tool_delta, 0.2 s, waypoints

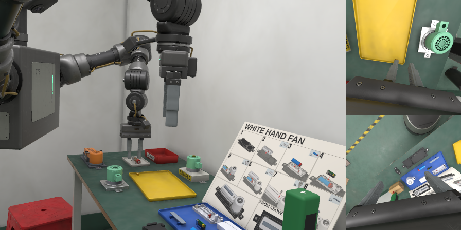R -1 83 622, 0 100 0, -7 0 100, 110. L -128 323 1195, 0 100 -1, -95 -1 -31, 27. Camera 414, 1 13 99, 100 -6 0

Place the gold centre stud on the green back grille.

R500499500500500500500 L480477528501499493494
